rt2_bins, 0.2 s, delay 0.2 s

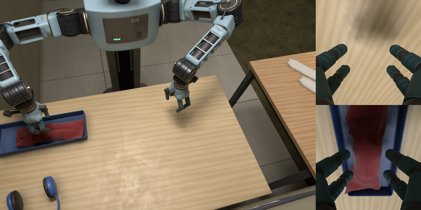R 413 -421 108, 1 0 -100, -100 3 -1, 50, tips 19 -34 131, 19 32 131, -19 32 131, -19 -33 131. L 450 148 131, 0 0 -100, 94 33 0, 61, tips 18 38 131, 19 -38 131, -19 -38 131, -19 38 131. Base. Camera 904 -123 964, -47 19 -86, 26 96 7

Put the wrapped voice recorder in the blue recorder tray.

0 128 128 133 128 128 128 104 128 128 128 128 128 128 128 128 128 128 128 128 128 128 128 128 128 128 116 128 128 128 128 128 128 128 128 128 128 128 128 128 128 128
